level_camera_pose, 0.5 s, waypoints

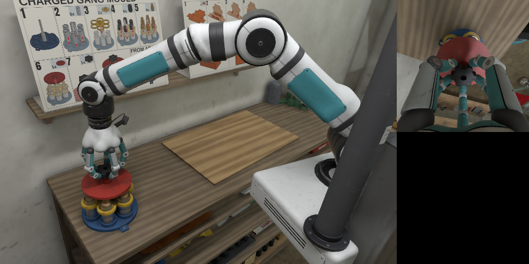R -232 554 681, 0 100 0, 15 0 -99, 47, tips 0 -32 148, 32 -11 148, 20 27 148, -17 24 147, -30 -9 148. Base. Camera 723, 4 52 86, 100 -7 0
R442639420500600500515500401047t500500500i500500500m500500500r500500500l500500500 B500500500

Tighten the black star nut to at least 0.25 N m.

R442639420500600500421500438030t500513492i481507490m489483490r508490493l515503492 B499499500
